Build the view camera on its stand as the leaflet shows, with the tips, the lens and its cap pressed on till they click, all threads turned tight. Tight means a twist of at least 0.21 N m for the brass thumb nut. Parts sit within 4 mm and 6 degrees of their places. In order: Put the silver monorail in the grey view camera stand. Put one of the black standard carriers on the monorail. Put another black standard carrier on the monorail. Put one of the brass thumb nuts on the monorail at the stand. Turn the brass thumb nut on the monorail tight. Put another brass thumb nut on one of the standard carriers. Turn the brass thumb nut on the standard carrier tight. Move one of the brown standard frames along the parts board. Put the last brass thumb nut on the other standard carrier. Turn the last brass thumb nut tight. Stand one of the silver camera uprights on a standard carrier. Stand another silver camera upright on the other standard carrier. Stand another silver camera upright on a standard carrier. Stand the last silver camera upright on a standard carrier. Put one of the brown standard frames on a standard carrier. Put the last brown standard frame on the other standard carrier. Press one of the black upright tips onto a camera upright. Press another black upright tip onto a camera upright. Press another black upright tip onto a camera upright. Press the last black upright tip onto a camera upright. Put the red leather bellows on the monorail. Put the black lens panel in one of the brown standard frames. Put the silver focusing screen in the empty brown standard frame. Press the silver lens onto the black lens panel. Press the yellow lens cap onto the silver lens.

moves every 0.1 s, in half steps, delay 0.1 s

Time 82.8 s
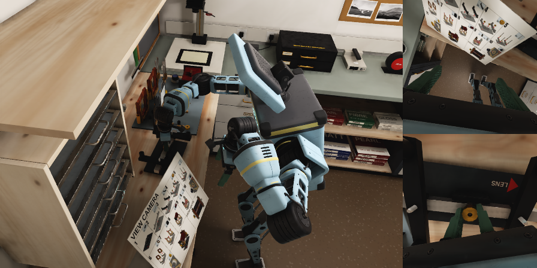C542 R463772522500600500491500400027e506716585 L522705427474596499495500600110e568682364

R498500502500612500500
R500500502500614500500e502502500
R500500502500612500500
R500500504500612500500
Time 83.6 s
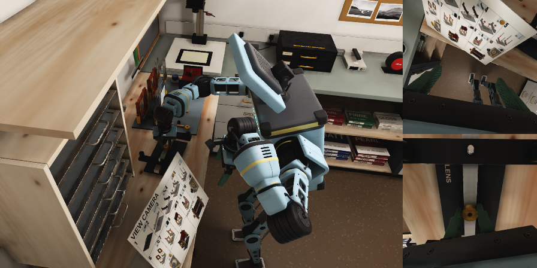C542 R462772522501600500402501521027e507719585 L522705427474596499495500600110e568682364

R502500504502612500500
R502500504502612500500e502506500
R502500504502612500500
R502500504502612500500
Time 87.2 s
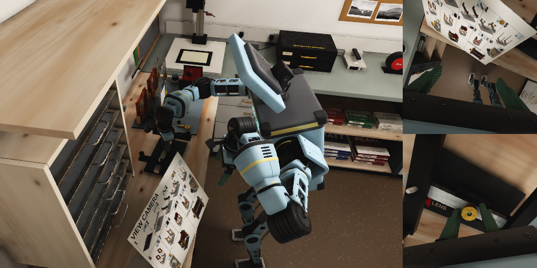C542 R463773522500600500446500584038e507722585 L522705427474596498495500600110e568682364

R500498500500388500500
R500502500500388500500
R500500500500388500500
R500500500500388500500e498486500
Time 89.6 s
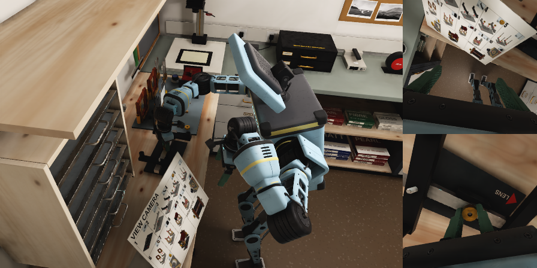C542 R463772522501600500543500410027e506715585 L522705427474596498495500600110e568682364

R500500502500588500500
R500500502500608500500e500502500
R500500502500612500500
R500500502500612500500
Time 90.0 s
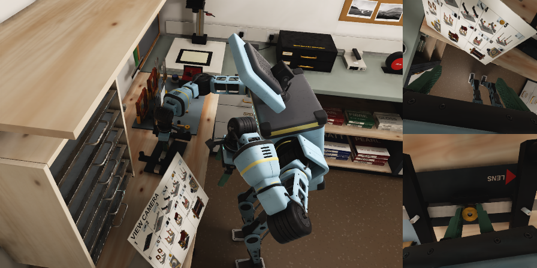C542 R463772522501600500471500404027e506716585 L522705427474596499495500600110e568682364

R500500502500612500500
R500500502500612500500e500504500
R500500502500614500500
R500500502502612500500
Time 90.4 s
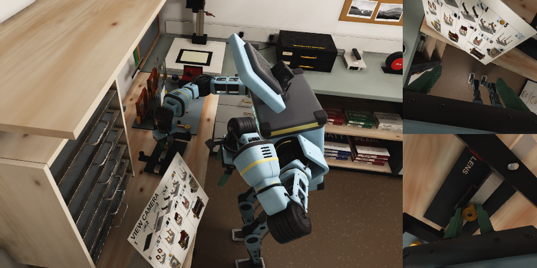C542 R463773522501600499409500459027e507718585 L522705427474596499495500600110e568682364

R500500502502612500500
R500500504502612500500e500504500
R502500504502612500500
R502500504502612500500
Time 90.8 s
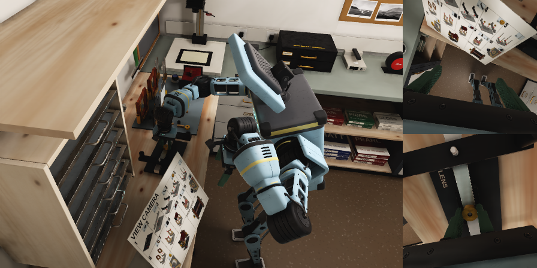C542 R462773522500600499409501541027e507720585 L522705427474596499495500600110e568682364

R502500502500612500500e502506498
R502500502500612500500
R502500502500612500500
R502500502500612500500e500508500
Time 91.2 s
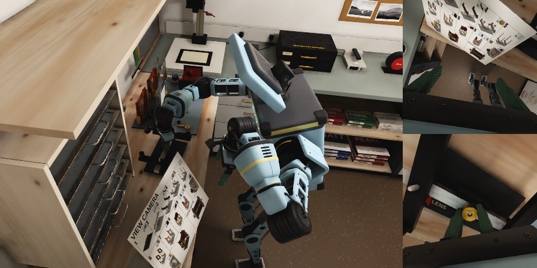C542 R462773522500600500460501592027e507721585 L522705427474596499495500600110e568682364

R502500502500612500500
R502500502500614500500
R502500502500612500500
R502500500500612500500e502508498
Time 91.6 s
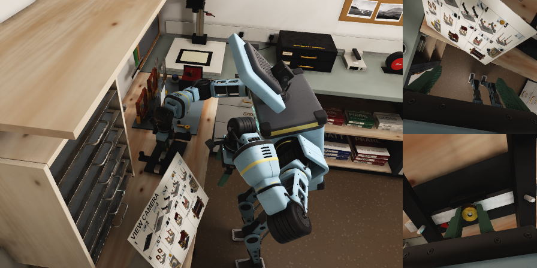C542 R462773522500600500552500586027e508724584 L522705427474596499495500600110e568682364

R502500500500612500500
R502500500500612500500
R502500500500604500500e502510498
R502500500500566500500
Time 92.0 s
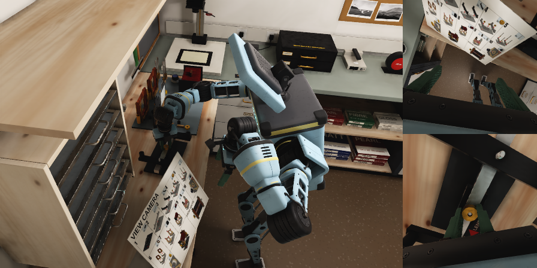C542 R463773522500600500598500522028e508726584 L522705427474596498495500600110e568682364

R502500500500528500504
hold
hold
hold
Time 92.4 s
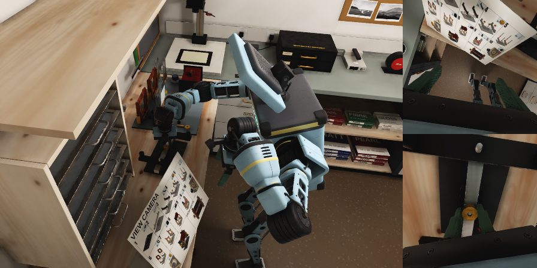C542 R463773522500600500599500511028e508727584 L522705427474596498495500600110e568682364

hold
R502500500500502498516
hold
hold
hold
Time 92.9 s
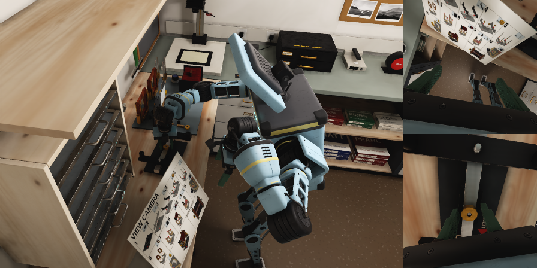C542 R463773522501600500600499510044e508727583 L522705427474596498495500600110e568682364

R498490500
R500472500
R500454502500498500500
R502444504500496500500
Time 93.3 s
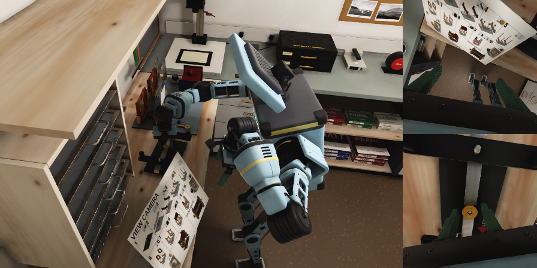C542 R463769522501600500600499510044e508724583 L522705427474596498495500600110e568682364

R509446519500480500500
R519464542500454500500
R527482562500438500500
R532492571500434500500e524492576
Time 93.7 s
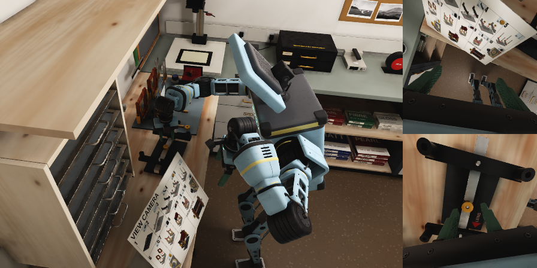C542 R466759529500600500594500533044e509721592 L522705427474596499495500600110e568682364

R534496577500434500500
R538498581500434498500
R539502583500434498500
R539504585500434500500
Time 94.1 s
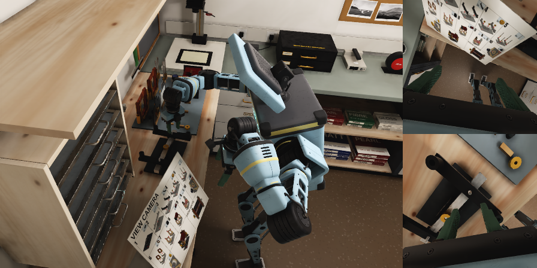C542 R473758546500600500567500575044e517720610 L522705427474596499495500600110e568682364

R539506585500434498500
R537510583500432498500
R536516579500432500500
R536522577500434500500
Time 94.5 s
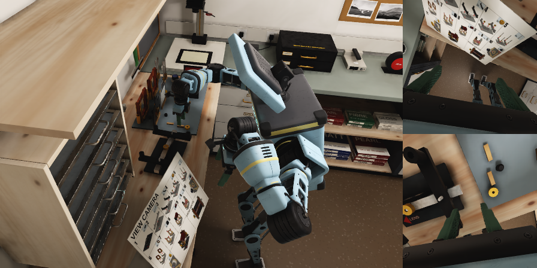C542 R482760564500600500522500598044e530720626 L522705427474596499495500600110e568682364

R529536563500446498500
R519558542500468498500e540504529
R510566521500486500500
R503558508
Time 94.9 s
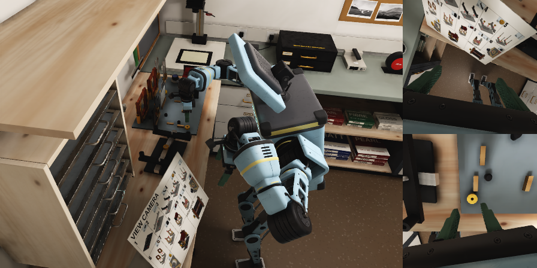C542 R487768576500600500490500599044e539720632 L522705427474596499495500600110e568682364

R500542500
hold
R500504500502500500500
hold
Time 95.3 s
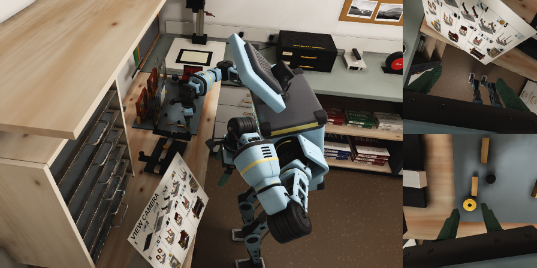C542 R487777577500600500488500599044e540723633 L522705427474596498495500600110e568682364

hold
R498520500
R498538500
R500542500
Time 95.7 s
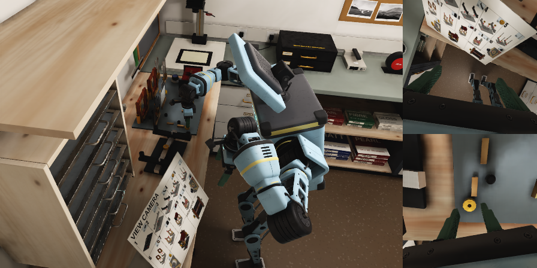C542 R487780577500600501488499599044e540724632 L522705427474596498495500600110e568682364

R500534500
R500520500
hold
hold
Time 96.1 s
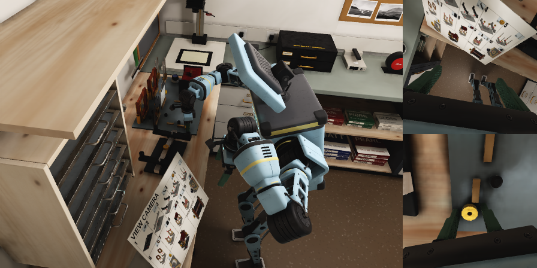C542 R487786577500600501488499599044e540726632 L522705427474596498495500600110e568682364

R500500500500500500493
hold
R500500500500500500493
R500498500500500500493
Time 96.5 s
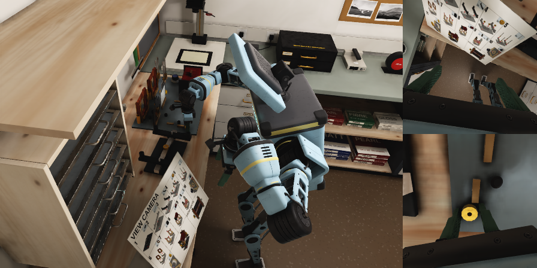C542 R487786577500600501488499599033e540726632 L522705427474596498495500600110e568682364

R500498500500500500493
hold
R500498500500500500493
R500482500
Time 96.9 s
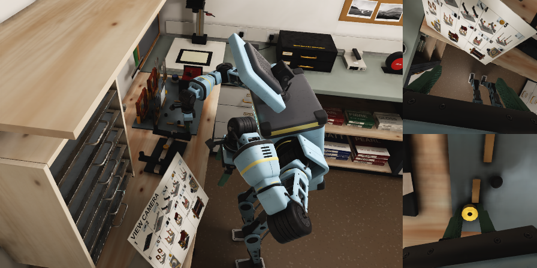C542 R487786577500600501488499599029e540726632 L522705427474596498495500600110e568682364

R500462500
R500444500
R500432500
R498418498500496500500
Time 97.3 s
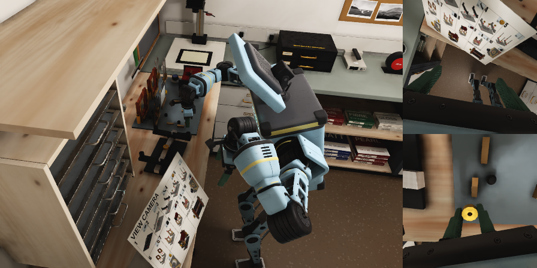C542 R487774577500600500488500599029e540722633 L522705427474596498495500600110e568682364

R495410488500488500500e480466494
R485424461500466500500e460474475
R475450436500444498500e442488453
R468468421500436498500e436496443
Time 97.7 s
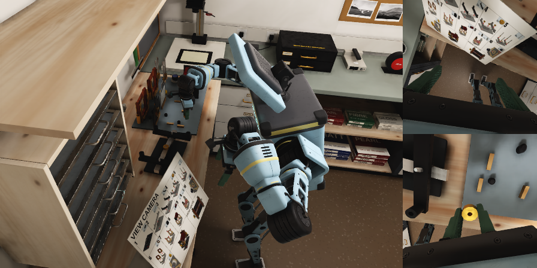C542 R484758569500600500464500593029e532717627 L522705427474596498495500600110e568682364

R468480419500434500500e437498437
R467484413500434502500e439496433
R465486409500434502500e442494423
R464490405500434500500e444492417
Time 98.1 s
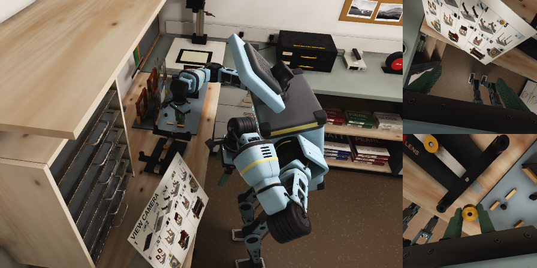C542 R477754550500600500423500564029e518716612 L522705427474596498495500600110e568682364

R462492403500436500500
R464498403500436500500
R462494405498436502500
R463498407498434502500
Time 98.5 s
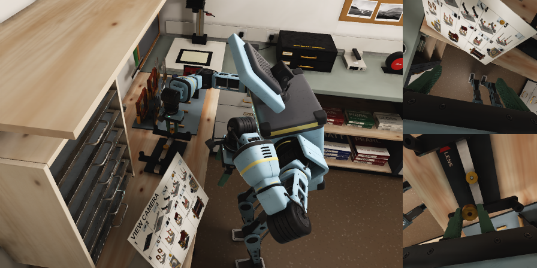C542 R469753528501600500402501520029e508714592 L522705427474596498495500600110e568682364

R463500407500434502500
R465502409500434500500
R467504415500434500500
R468510419498438502500
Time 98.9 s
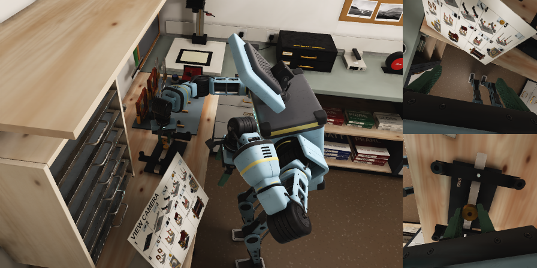C542 R461754508502600500405502470029e504712570 L522705427474596498495500600110e568682364

R472518428498450502500
R483532457500472502500
R493540483500490502500e503510482
R498530500
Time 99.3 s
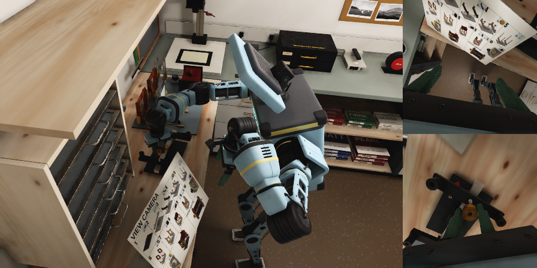C542 R457760498501600500415501448029e504713558 L522705426474596499495500600110e568682364

hold
hold
hold
R500512500
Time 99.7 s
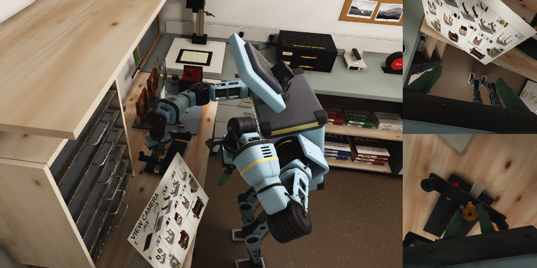C542 R457761498501600500415500448029e504713559 L522705427474596498495500600110e568682364

R500524500
R500526500
R500520500
R500518500
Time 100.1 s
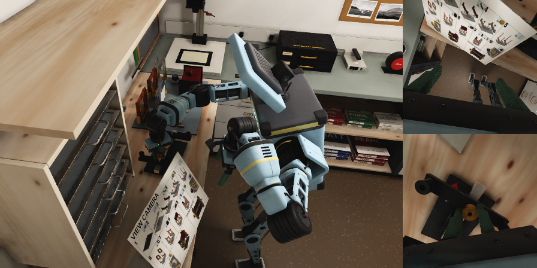C542 R457766498501600500415500448029e504716558 L522705427474596498495500600110e568682364

R500514500
R500508500
hold
hold
R500502502500546500500
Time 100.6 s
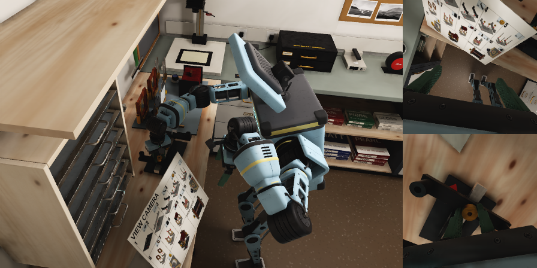C542 R457768498501600500415500448029e505717558 L522705427474596498495500600110e568682364

R502502502498590500500
R502502502498608500500e500506506
R502502502500608500500
R502502502500610500500
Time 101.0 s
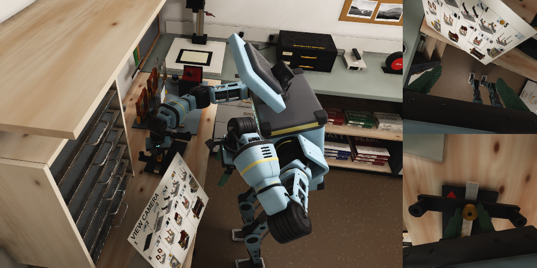C542 R457768498500600499400500509029e505718559 L522705427474596499495500600110e568682364

R502502502500610500500
R502502502500610500500e500506500
R504502502500608500500
R502502502500608500500
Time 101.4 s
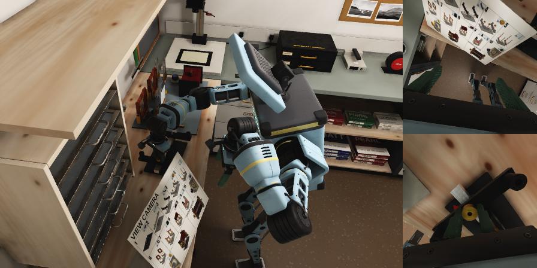C542 R457768498500600499439500579029e505720559 L522705427474596499495500600110e568682364

R502502500500610498500
R502502500500610498500e502508496
R502502500500610500500
R502502500500610500500
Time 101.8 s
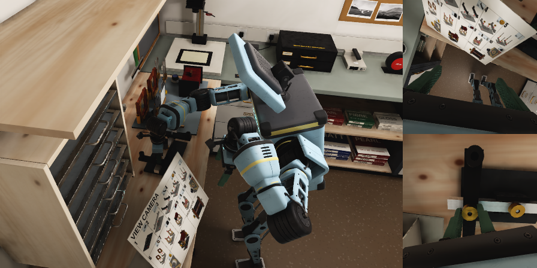C542 R457768498500600500516500599029e505722557 L522705427474596498495500600110e568682364

R502502500500610500500
R502502500500608500500e502506496
R502502500500608500500
R502502500500610500500
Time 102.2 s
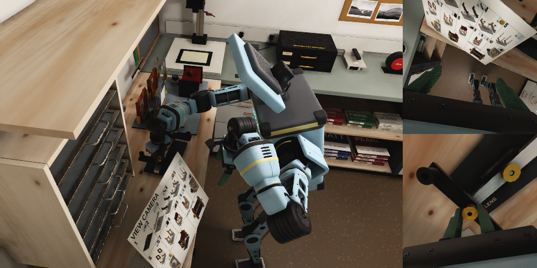C542 R457768498501600501583499556029e506723556 L522705427474596498495500600110e568682364

R500502500500610500500
R500502500500610500500e502510494
R500502500500602500500
R500502500500564500500
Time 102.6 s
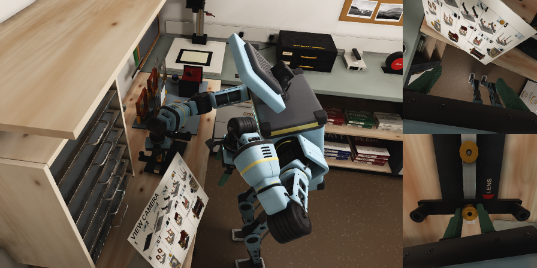C542 R457769498501600501597499477029e507726555 L522705427474596498495500600110e568682364

hold
hold
R500502500500500500500
R500502500500500500510
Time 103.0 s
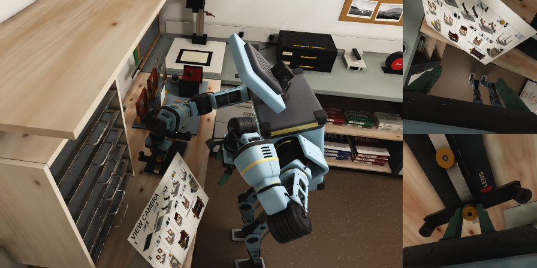C542 R457769498502600500592499460029e507726555 L522705427474596498495500600110e568682364

R500502500500500500509
hold
hold
R500500500500492500500
